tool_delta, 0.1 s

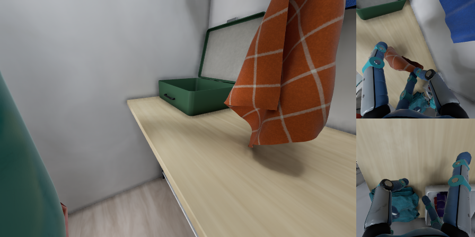R 422 27 -11, 0 100 0, 94 0 -35, 43, tips 0 -28 124, 93 0 111, 0 29 123, -96 0 108. L 203 -210 270, 47 83 29, 54 -54 65, 0, tips 0 4 123, 76 0 121, 0 -3 127, -75 0 122. Base. Head 45 24. Camera 1029, 0 41 91, 100 0 0

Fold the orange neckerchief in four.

R500500500500500500499t500500500i503500497m500499500r500500500 L482498501500497503500t500471475i500500500m500546456r500500500 B500500500
